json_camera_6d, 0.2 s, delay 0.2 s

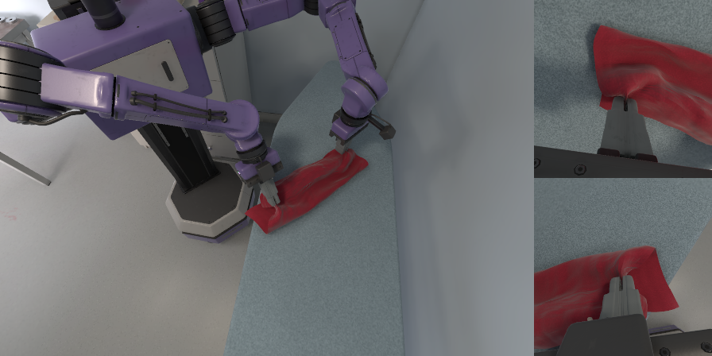R 14 52 612, 34 81 47, -85 48 -23, 2. L 215 -87 700, 4 49 87, -76 58 -28, 2. Camera 1512, -4 -48 -87
{"right": {"position": [0.014, 0.052, 0.612], "rotation": [0.412, 0.323, -0.852, -0.846, 0.483, -0.226], "gripper": 0.002}, "left": {"position": [0.215, -0.087, 0.700], "rotation": [0.643, 0.656, -0.395, -0.764, 0.579, -0.285], "gripper": 0.002}}

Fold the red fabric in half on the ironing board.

{"right": {"position": [0.010, 0.053, 0.615], "rotation": [0.412, 0.324, -0.852, -0.846, 0.483, -0.225], "gripper": 0.004}, "left": {"position": [0.210, -0.087, 0.704], "rotation": [0.643, 0.656, -0.395, -0.765, 0.578, -0.286], "gripper": 0.004}}
